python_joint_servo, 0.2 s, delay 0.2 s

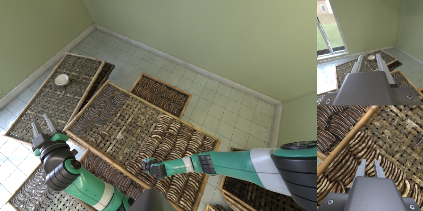R joints -55 5 71 -8 -49 12, 242 105 338, 34 30 -89, 73 -68 5, 21. L joints 0 28 97 0 -44 0, 624 198 763, 99 0 -15, 0 -100 0, 33. Torso joints 508. Base. Camera 239 -41 1159, 25 -26 -93, -73 -69 0
right.servo_j([-0.967, 0.089, 1.231, -0.147, -0.860, 0.208])
right.gripper.move(0.021)
left.servo_j([-0.001, 0.492, 1.695, 0.001, -0.770, -0.005])
left.gripper.move(0.033)
torso.move(0.508)
base.move(0.000, 0.000, 0.000)

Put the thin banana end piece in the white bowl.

right.servo_j([-1.129, -0.064, 1.331, -0.029, -0.873, 0.019])
